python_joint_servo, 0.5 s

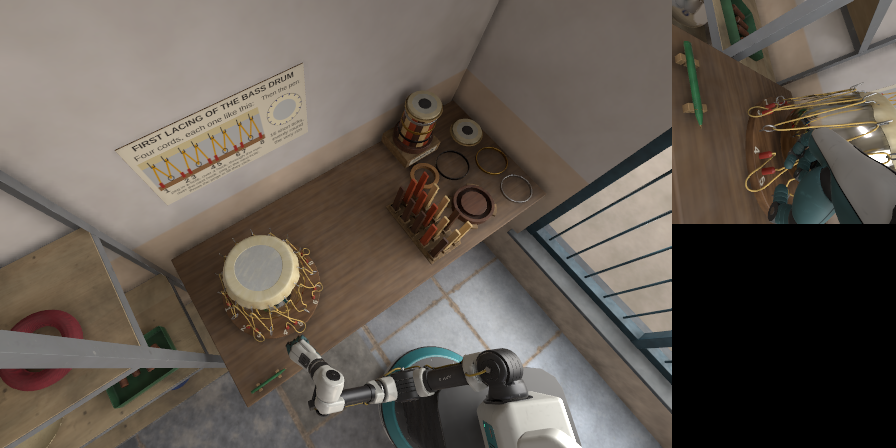R joints 46 -5 83 -47 -85 11, 612 -328 111, -10 -49 -86, 88 -46 16, 11, tips 17 29 106, 18 66 108, 6 43 74, -10 40 67, -22 39 60. Torso joints 199. Base. Camera 547 -245 1405, -8 -38 -92, -99 12 3
arm.servo_j([0.810, -0.088, 1.453, -0.827, -1.478, 0.185])
arm.gripper.move(0.011)
arm.move_thumb(0.017, 0.029, 0.106)
arm.move_index(0.018, 0.066, 0.108)
arm.move_middle(0.006, 0.043, 0.074)
arm.move_ring(-0.010, 0.040, 0.067)
arm.move_little(-0.022, 0.039, 0.060)
torso.move(0.199)
base.move(0.000, 0.000, 0.000)

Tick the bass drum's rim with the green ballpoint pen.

arm.servo_j([0.808, -0.086, 1.460, -0.824, -1.480, 0.182])
arm.move_thumb(0.017, 0.028, 0.106)
arm.move_little(-0.021, 0.039, 0.059)
base.move(0.078, 0.046, -0.062)
